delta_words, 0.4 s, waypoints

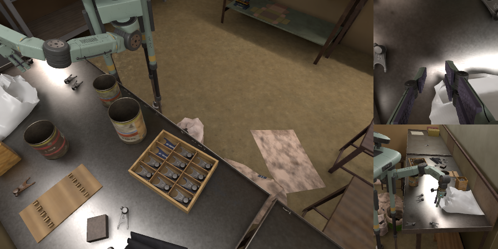R -853 742 889, 11 99 10, 67 0 -74, 33. Base. Camera 840, -1 82 57, 100 1 0

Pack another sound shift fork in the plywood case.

B500500447
